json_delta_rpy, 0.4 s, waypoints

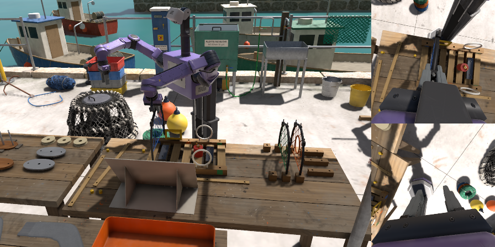R 487 -353 346, 0 0 -100, -1 -100 0, 50. L 442 253 335, -35 -36 -86, -71 70 0, 15. Base. Camera 1179 1583 1033, -51 -73 -46, -81 59 -2

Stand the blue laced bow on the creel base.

{"right": {"position": {"x": 0.2, "y": -0.3, "z": -0.2}, "rotation": {"roll": 0.1, "pitch": 0.0, "yaw": 0.0}}, "left": {"position": {"x": 8.3, "y": -49.0, "z": -39.9}, "rotation": {"roll": 0.0, "pitch": 0.0, "yaw": 3.2}, "grip": 0.00}}
